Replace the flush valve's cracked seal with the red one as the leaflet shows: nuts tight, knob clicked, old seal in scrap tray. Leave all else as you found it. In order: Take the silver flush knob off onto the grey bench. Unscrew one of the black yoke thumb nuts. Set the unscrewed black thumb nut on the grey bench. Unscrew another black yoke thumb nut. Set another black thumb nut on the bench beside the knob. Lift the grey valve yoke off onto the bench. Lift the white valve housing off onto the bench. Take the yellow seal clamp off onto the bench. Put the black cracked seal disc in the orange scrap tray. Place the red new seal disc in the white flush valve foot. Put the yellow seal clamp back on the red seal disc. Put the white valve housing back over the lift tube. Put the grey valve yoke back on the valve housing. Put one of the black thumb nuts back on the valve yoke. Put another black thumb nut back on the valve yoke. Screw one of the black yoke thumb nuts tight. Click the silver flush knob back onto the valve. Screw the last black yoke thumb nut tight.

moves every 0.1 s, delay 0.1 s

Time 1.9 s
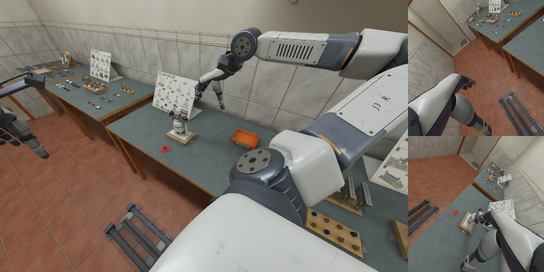C542 R505567372500600500417500556096t515488623i521606624m504606625r487607622l472604602e594520314 L383570317500600500583500444096t515512623i521394624m504394625r487393622l472396602e388552227 E443543

hold
B502500500
B508500500
B516500500
B524500500
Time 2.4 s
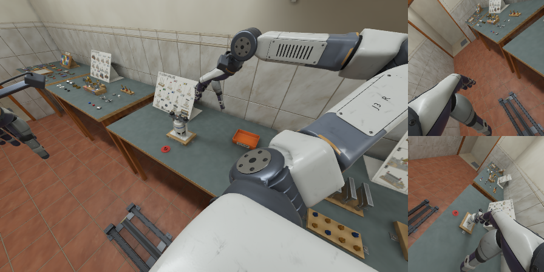C542 R504567372500600500417500556096t515488623i521606624m504606625r487607622l472604602e594520314 L383569318500600500583500444096t515512623i521394624m504394625r487393622l472396602e387552227 E443543

B531500500
B538500500
B545500500
B551500500
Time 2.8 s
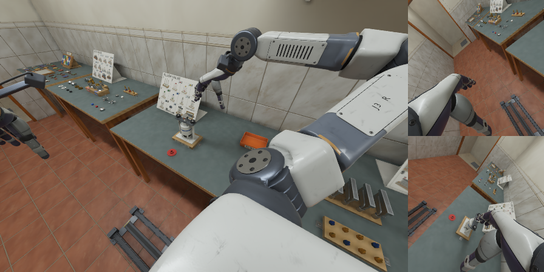C542 R505567372500600500417500556096t515488623i521606624m504606625r487607622l472604602e596520313 L383570317500600500583500444096t515512623i521394624m504394625r487393622l472396602e389552226 E443543

B556500500
B560500500
B565500501
B567500501
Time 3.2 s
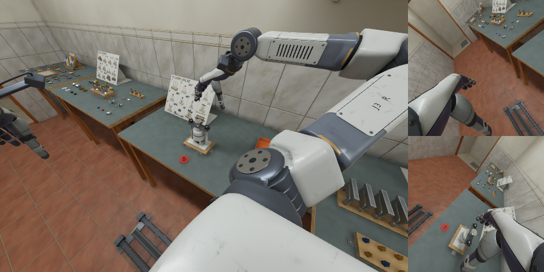C542 R505567372500600500417500556096t515488623i521606624m504606625r487607622l472604602e597520312 L383570317500600500583500444096t515512623i521394624m504394625r487393622l472396602e390552225 E443543

B570500500
B571500500
B572500500
B570499500
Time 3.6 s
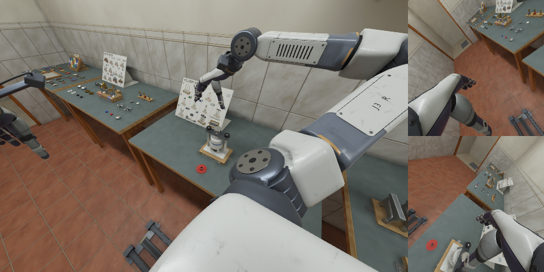C542 R505567372500600500417500556096t515488623i521606624m504606625r487607622l472604602e597520312 L383570317500600500583500444096t515512623i521394624m504394625r487393622l472396602e391552225 E443543

B569499500
B567500500
B565500500
B560500500
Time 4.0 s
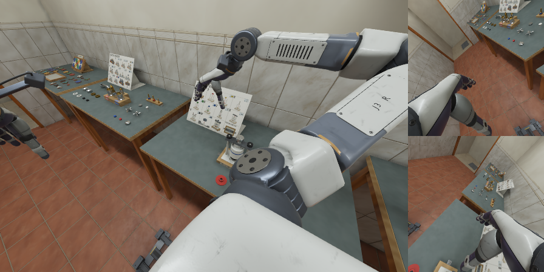C542 R505567372500600500417500556096t515488623i521606624m504606625r487607622l472604602e597520312 L383570317500600500583500444096t515512623i521394624m504394625r487393622l472396602e390552225 E443543

B556500501
B551500501
B545500500
B538500500
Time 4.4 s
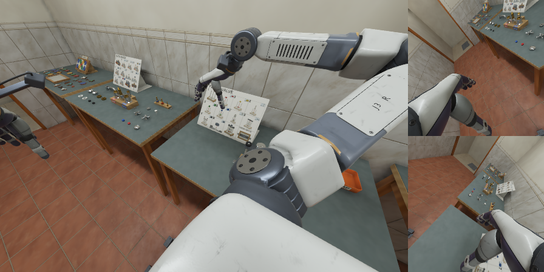C542 R505567372500600500417500556096t515488623i521606624m504606625r487607622l472604602e596520313 L383570317500600500583500444096t515512623i521394624m504394625r487393622l472396602e390552226 E443543

B531500500
B523500500
B516500500
B508500500
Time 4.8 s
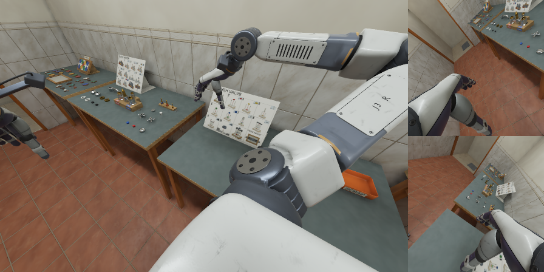C542 R505567372500600500417500556096t515488623i521606624m504606625r487607622l472604602e595520313 L383570317500600500583500444096t515512623i521394624m504394625r487393622l472396602e389552227 E443543

B502500498
B500500493
B500500486
B500500478
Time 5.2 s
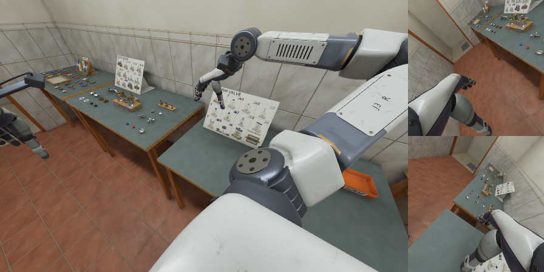C542 R505567372500600500417500556096t515488623i521606624m504606625r487607622l472604602e593520315 L383570318500600500583500444096t515512623i521394624m504394625r487393622l472396602e387552227 E443543

B500500471
B501500465
B501500459
B500500453
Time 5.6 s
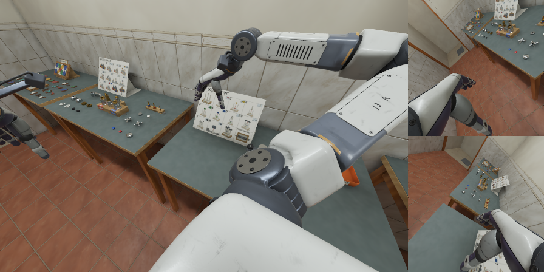C542 R505567372500600500417500556096t515488623i521606624m504606625r487607622l472604602e593520316 L383570317500600500583500444096t515512623i521394624m504394625r487393622l472396602e388552226 E443543

B500500446
B500500441
B500500436
B500500432
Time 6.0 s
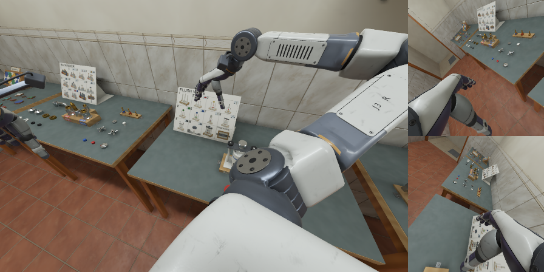C542 R505567372500600500417500556096t515488623i521606624m504606625r487607622l472604602e592520316 L383570317500600500583500444096t515512623i521394624m504394625r487393622l472396602e388552224 E443543

B500500428
B500500424
B500500422
B500500418
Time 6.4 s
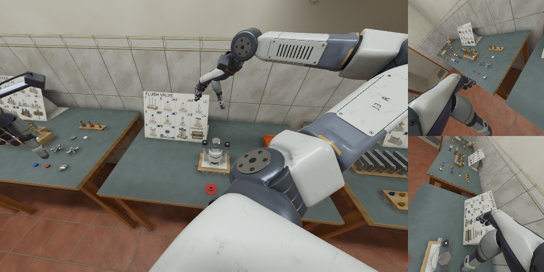C542 R505567372500600500417500556096t515488623i521606624m504606625r487607622l472604602e591520317 L383570317500600500583500444096t515512623i521394624m504394625r487393622l472396602e388552224 E443543

B500500417
B500500417
B500500416
B500500417
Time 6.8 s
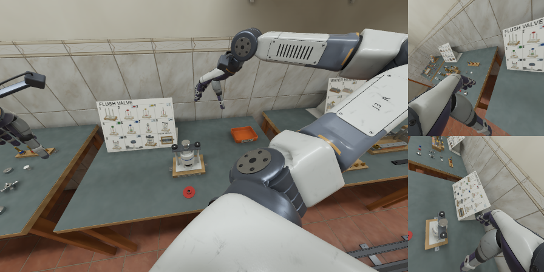C542 R505567372500600500417500556096t515488623i521606624m504606625r487607622l472604602e591520317 L383570317500600500583500444096t515512623i521394624m504394625r487393622l472396602e388552224 E443543

B500500417
B500500417
B500500420
B500500423
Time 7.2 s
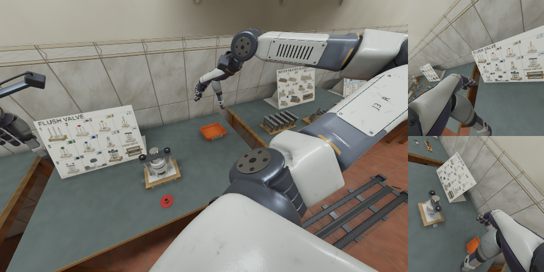C542 R505567372500600500417500556096t515488623i521606624m504606625r487607622l472604602e591520317 L383570317500600500583500444096t515512623i521394624m504394625r487393622l472396602e388552224 E443543

B500500425
B500500430
B500500433
B500500438
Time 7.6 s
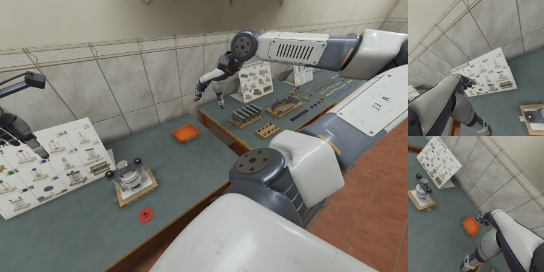C542 R505567372500600500417500556096t515488623i521606624m504606625r487607622l472604602e592520316 L383570317500600500583500444096t515512623i521394624m504394625r487393622l472396602e388552224 E443543

B500500443
B500500450
B500500455
B500500461
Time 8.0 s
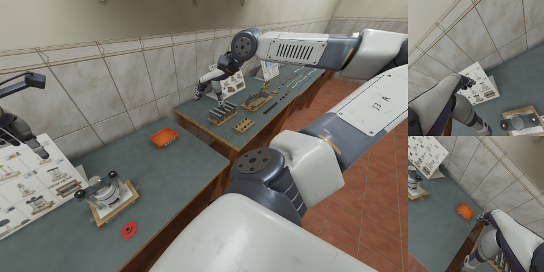C542 R505567372500600500417500556096t515488623i521606624m504606625r487607622l472604602e592520316 L383570317500600500583500444096t515512623i521394624m504394625r487393622l472396602e387552225 E443543

B500500468
B500500475
B500500482
B500500490
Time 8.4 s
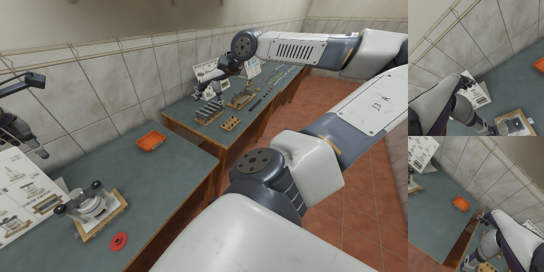C542 R505567372500600500417500556096t515488623i521606624m504606625r487607622l472604602e593520315 L383570317500600500583500444096t515512623i521394624m504394625r487393622l472396602e387552227 E443543

B500500496
hold
hold
E503500
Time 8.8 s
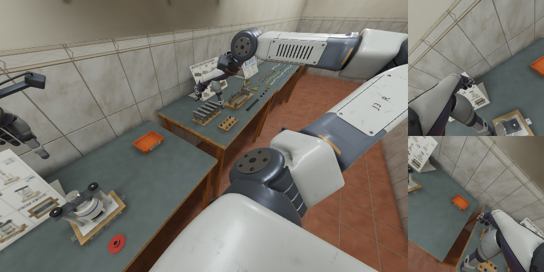C542 R505567372500600500417500556096t515488623i521606624m504606625r487607622l472604602e594520314 L383570317500600500583500444096t515512623i521394624m504394625r487393622l472396602e388552227 E443543

E519501
E547502
E581503
E611504
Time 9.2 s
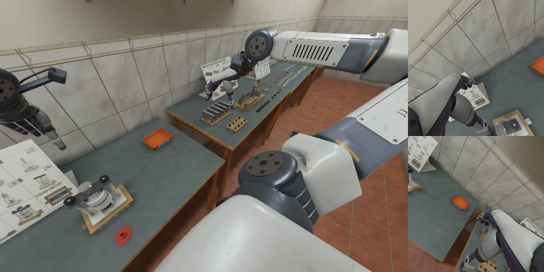C542 R520567370500600500424500565096t515488623i521606624m504606625r487607622l472604602e603520303 L393570330500600500576500436096t515512623i521394624m504394625r487393622l472396602e388552240 E449543

E632504
E640505
E635505
E618504
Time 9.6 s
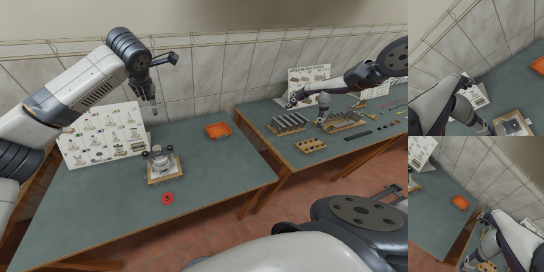C543 R590566337500600500469500595096t515488623i521606624m504606625r487607622l472604602e625520237 L461569370500600500531500405096t515512623i521394624m504394625r487393622l472396602e409551296 E481544

E588503
E552502
hold
hold
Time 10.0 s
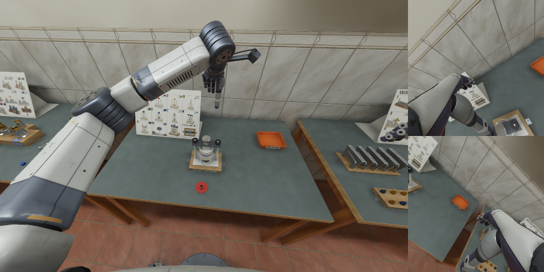C544 R622566297500600500505500600096t515488623i521606624m504606625r487607622l472604602e619519191 L514569374500600500495500400096t515512623i521394624m504394625r487393622l472396602e439551324 E502545

hold
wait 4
Lr500502501
Li501500500m501500500r500525500l501510505
Li502500500m502500500r501555484l504540505
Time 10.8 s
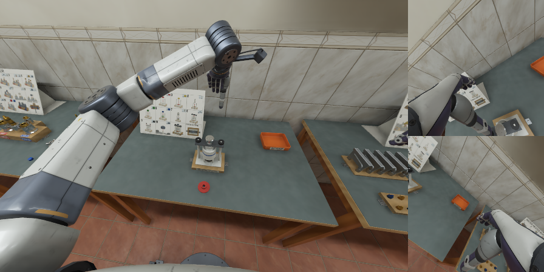C544 R624566295500600500507500600096t515488623i521606624m504606625r487607622l472604602e618519189 L516569374500600500493500400096t515512623i521394624m504394625r488394622l472396602e440551325 E503545

Li502500500r502559458l507562483
Lr502537446l506551456
Lr501512463l503523457
Ll500502475
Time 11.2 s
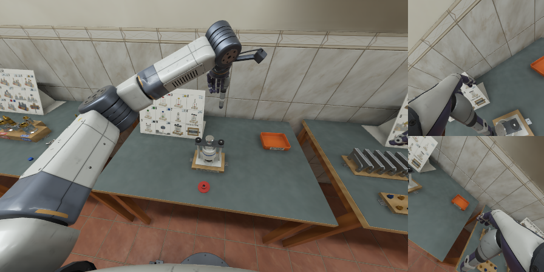C544 R624566295500600500507500600096t515488623i521606624m504606625r487607622l472604602e618519189 L516569374500600500493500400096t515512623i523394624m506394625r489459582l478459586e440551325 E503545

Lr500499497l500499494
Lr500499499l501500498
Rr500498500 Ll501500498
Ri501500500m501500500r500475500l501490505
Ri502500500m502500500r501445484l504460505
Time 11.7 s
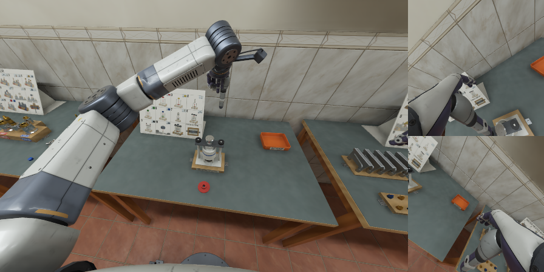C544 R624566295500600500507500600096t515488623i521606624m504606625r487606622l472604602e618519189 L516569374500600500493500400096t515512623i523394624m506394625r490460567l479462561e440551325 E503545

Ri502500500r502442458l507438483
Rr502463448l506449456
Rr501489463l503477457
Rr501499485l500498475
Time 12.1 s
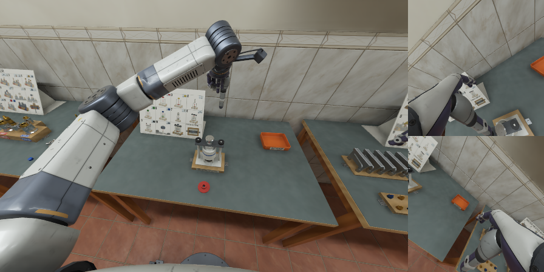C544 R624566295500600500507500600096t515488623i523606624m506606625r489541582l478541586e618519189 L516569374500600500493500400096t515512623i523394624m506394625r490459566l479461560e440551325 E503545

Rr501500495l500501494
R500501500l501500498 L500501500
R500505500r500500499l501500498e500505500 L500505500e500505500
R500512500e500513500 L500512500e500512500
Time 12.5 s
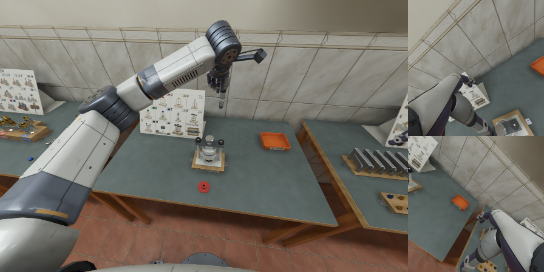C544 R624566295500600500507500600096t515488623i523606624m506606625r490540566l479538562e618519189 L516569374500600500493500400096t515512623i523394624m506394625r490459566l479461560e440551325 E503545

R500520500e500520500 L500520500e500520500
R500526500e500523500 L500526500e500525500
R500528500e500524500 L500528500e499526500
R500525500e500523500 L500525500e500524500
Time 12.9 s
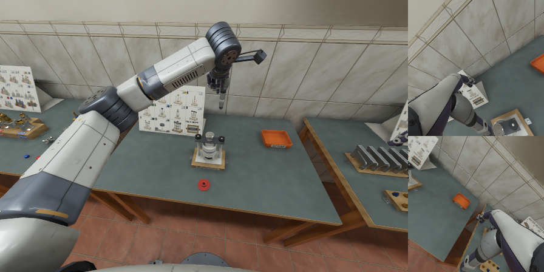C544 R624567295500600500507500600096t515488623i523606624m506606625r490540566l479538560e618519189 L516570373500600500493500400096t515512623i523394624m506394625r490459566l479461560e440552325 E503545

R500523500e500523500 L500523500e500523500
R500524500e500523500 L500523500e500523500
R500523500e500523500 L500523500e500523500
R500520500e500522500 L500520500e501521500
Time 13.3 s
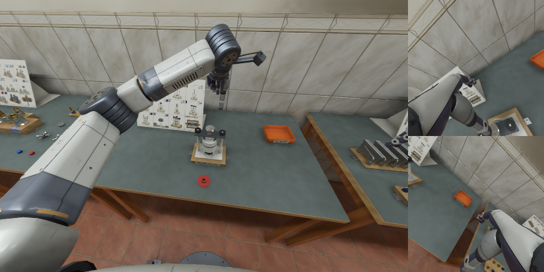C544 R624568295500600500507500600096t515488623i523606624m506606625r490540566l479538560e618519189 L516570374500600500493500400096t515512623i523394624m506394625r490459566l479461560e440552325 E503545

R500513500e500519500 L500513500e502516500
hold
hold
L500500500
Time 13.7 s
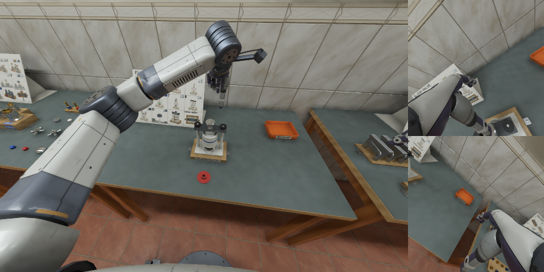C544 R623566295500600500507500600096t515488623i523606624m506606625r490540566l479538560e618519189 L516569373500600500493500400096t515512623i523394624m506394625r490459566l479461560e440551325 E503545

hold
hold
R496503505500505500500t500502501i500497501m500498500 L495506493500501500500t500498501i501503501m500502500
R491505509500510500500t500512501i500485501m500488500 L489513484500502500500t500488501i501515501m500512500
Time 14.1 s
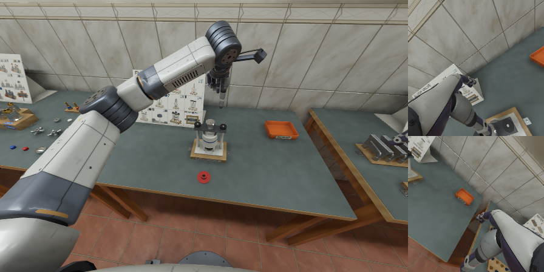C544 R624566295500600500507500600096t515488623i523606624m506606625r490540566l479538560e618519189 L516569374500600500493500400096t515512623i523394624m506394625r490459566l479461560e440551325 E503545

R486506513500515500500t500511501 L481519477500504500500t500489501
R484507516500518500500t500513501i501489500m500488500e495476519 L478522474500505500500t500487500i500511500m500512500
R483508518500520500500t500512500i501490500m500488500e499480525 L481520476500504500500t500488500i500511500m500512500
R483509519500520500500t500512500i500489500m500488500e501481529 L487516481499503500500t500487500i500510500m500512500
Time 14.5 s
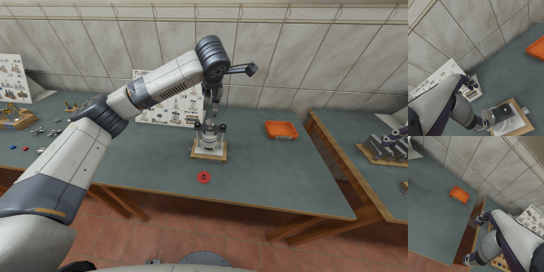C544 R619568300500600500526500597077t515500624i523590625m506594625r490540566l479538560e616511194 L510576365500600501488501401077t515500624i524410625m506406625r490459566l479461560e430557324 E503545

R484509518500521500500t500511500i500489500m500488500e506487532 L494509489t500493500i500504500m500506500
R484509518501521500500t500511500i500489500m500488500e507490535 Lt500495500i500503500m500505500
R484509518501521500500t500510500i500495500m501495500 Lt500495500i499503500r500500499l500499499
R484509518500520500500t500502500i500496500m501495500 Lt500498500i500502500
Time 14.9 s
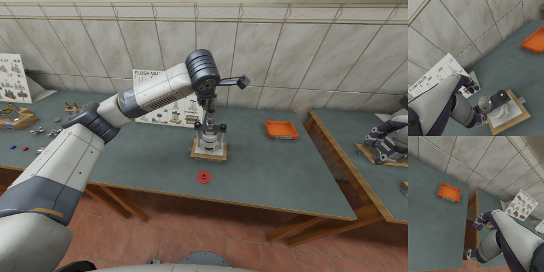C544 R612572308500600500553500585048t515515625i524577626m506578625r490540566l479538560e618505208 L506580360500600500486500401056t515488624i524418626m506417625r490459566l479461560e425561323 E503545

R483508518500520500500t500503500m500497500e495483546 L499500500t500491499i500505499m500505499r500500499l500500499
R483508518500521500500t500502499i500496499l500501499e498490547 Lt500501500i500499500m501500500r500500501
R483508518500521501500t501512498i499493499m500494499r500500498l500500498e498494548 Lr500500501
R484509518500520501500t500501500i500501500m500499500r500500501l500500499e497497549
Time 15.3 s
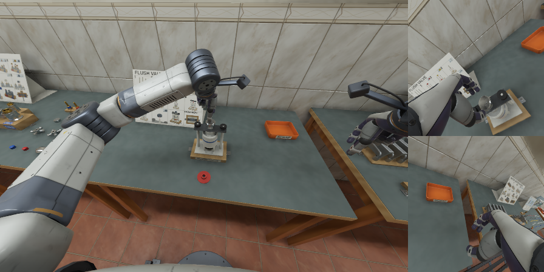C544 R605575315501600500575500566038t515520624i524572625m506573625r490540566l479539560e617498226 L506580360500600500486500401045t515482624i524422625m506422625r490460566l479461559e425561323 E503545

R484509518500520500500i500503500r500500501e496501549
R483509518500520500500l500500501e495505549
R483508518500520500500i500501500e494507547
R483508518501520500500e492508546
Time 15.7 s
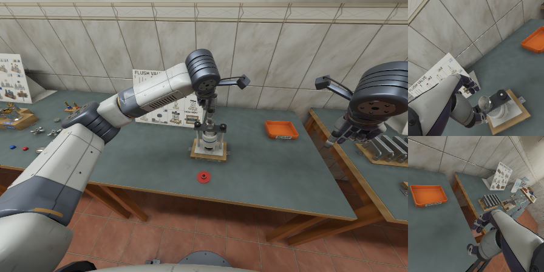C544 R599579323500600500591500542035t515522624i524572625m506572625r490540566l479539559e616498246 L506580360500600500486500401052t515486624i524420626m507419625r490460566l478461559e425561323 E503545

R483509518500520500500e491510544
R483509518500520500500e490513543
R483509518500520500500e490516540
R484509518500520500500e489517538
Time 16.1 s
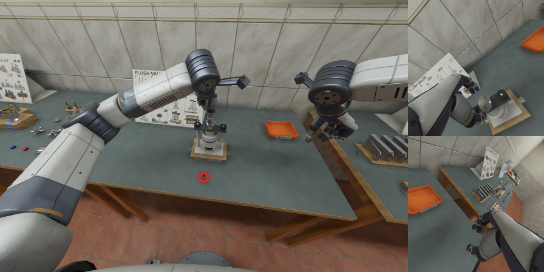C544 R592582330500600500599500514036t515521624i524573625m506572625r490540566l479539560e612502265 L506580360500600500486500401052t515486624i524420626m507419625r490460566l478461559e425561323 E503545

R484508518500520501500e484512535
R484508518500520501500e478506532
R483508517500520500500e478507530
R484508516500519500500e485518529
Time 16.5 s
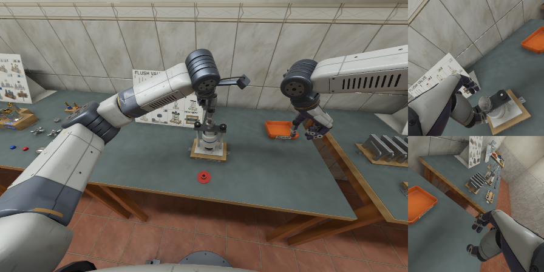C544 R585586338500600500599500485036t515521624i524573625m506572625r490540566l479539560e605507280 L506580360500600500486500401052t515486624i524420626m507419625r490460566l478461559e425561323 E503545

R487507514500516500500e494525524
R491506511500513500500e499526519
R495503506e500516511
R498501502
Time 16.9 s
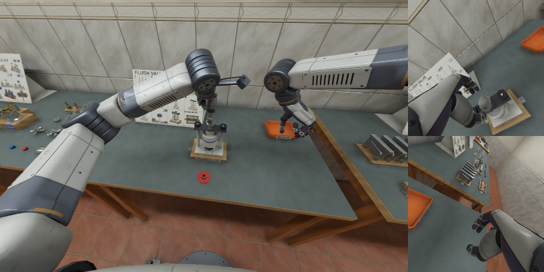C544 R579588344500600499592500461036t515521624i524573625m506572625r490540566l479539560e602516291 L506580360500600500486500401052t515486624i524420626m507419625r490460566l478461559e425561323 E503545

R499500500501500500500
hold
hold
L500514501
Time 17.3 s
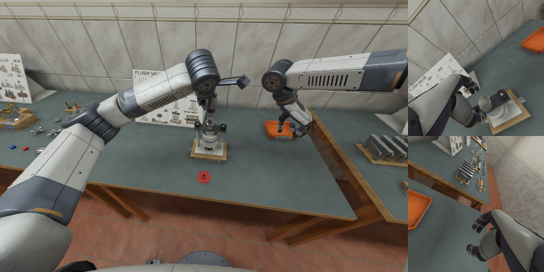C544 R579589344500600500591500459036t515521624i524573625m506572625r490540566l479539560e602517292 L506580360500600500486500401052t515486624i524420626m507419625r490460566l478461559e425561323 E503545

L499527501t500495500i500505500m500505500
L499527500
L499518500t500495500i500505500m500505500
L500509500t500496500i500506500m500505500
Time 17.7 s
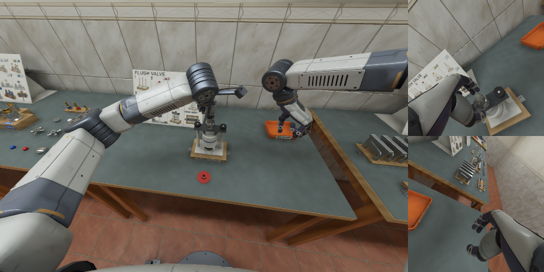C544 R579589344500600500591500460036t515521624i524573625m506572625r490540566l479539560e602517292 L506588360500600500486500401045t515483624i524423626m507423625r490460566l478461559e424565322 E503545

Lt500496500i500506500m500505500e499497500
L501500500t500496500i500506500m500505500
Lt500496500i500501500m500505500
Lt500501500m500502500
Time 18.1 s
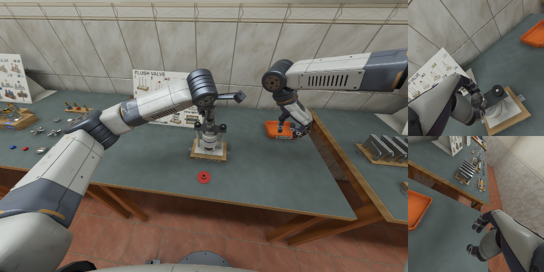C544 R579589344500600500591500460036t515521624i524573625m506572625r490540566l479539560e602517292 L505590360500600500486500401036t515479625i524428626m507429625r490460566l478461559e423566322 E503545

Lt501487497i499509498m499506498r500500499
Lt502475493i499515496m499511496r500500497l501500498
Lt502475493i499515496m499512495
Lt503475493i498515496m500512496r500500497l501499497
Lr500500497
Ll501500498
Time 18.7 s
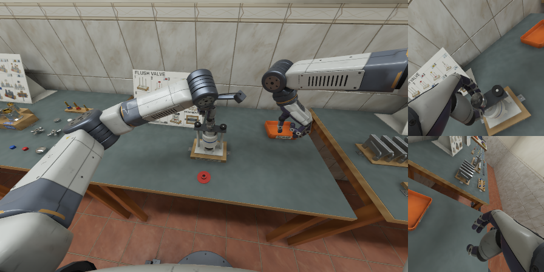C544 R579589344500600500591500460036t515521624i524573625m506572625r490540566l479539560e602517292 L506590360500600500486500401032t514477624i524430625m506431625r490460563l479461556e423566322 E503545

Lr500500497l500500498
L500498499
L500487499r500499497l500500498
L497477500t504474492i498516496m499513495r500499497l500499498
L486474503t504470490i498518495m499514494
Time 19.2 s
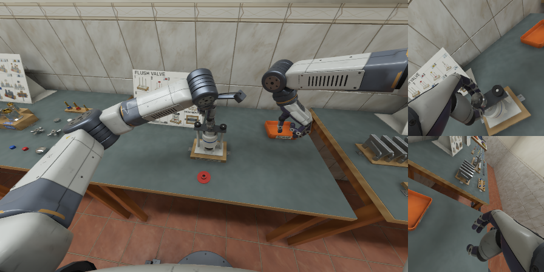C544 R579589344500600500591500460036t515521624i524573625m506572625r490540566l479539560e602517291 L506589360500600499486499401032t515477624i524430626m507431625r490460559l479460554e423565322 E503545

R498499500 L473485507t503475493i498515496m499511496r500499498l500499498
R486498504e500515509 L460501511l500499499
R474497506e500531517 L452514514r500499499l500499499
R477498505e500531515 L449522514r500499499
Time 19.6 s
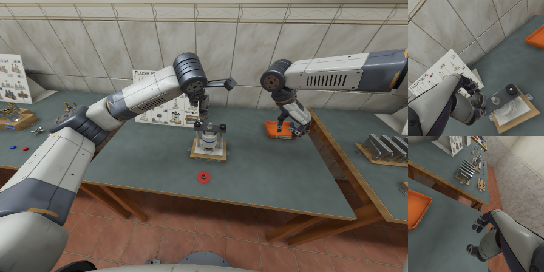C544 R577589345500600500592500460036t515521624i524573625m506572625r490540566l479539560e601519293 L496583363500600500486500401031t516477624i524430626m506432625r490458557l478459551e415563321 E503545

L452522513
R498499500 L470514507
Lt502473492i499516496
R501500500500500501500 L500500500
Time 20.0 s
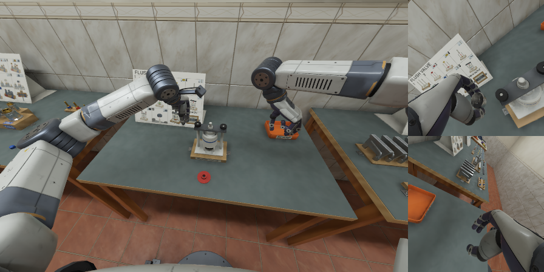C544 R571588346500600500591500460036t515521624i524573625m506572625r490540566l479539560e602527297 L478590368500600500486500401031t516477624i523430626m505432625r490458556l478458551e401568313 E503545

Lt501475492i498515496
hold
R498500500 L495506502
L486516504
